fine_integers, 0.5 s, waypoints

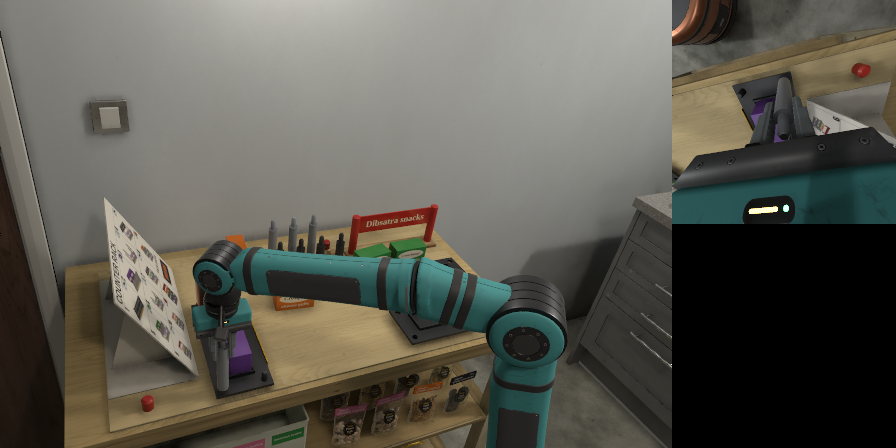R 410 549 137, 0 0 -100, -12 99 0, 24. Camera -411 613 985, 80 -28 -53, -26 -96 10
41018,54947,13652,-1962,31331,37,2386

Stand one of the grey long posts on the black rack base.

40983,54909,12515,-1962,31352,41,1694
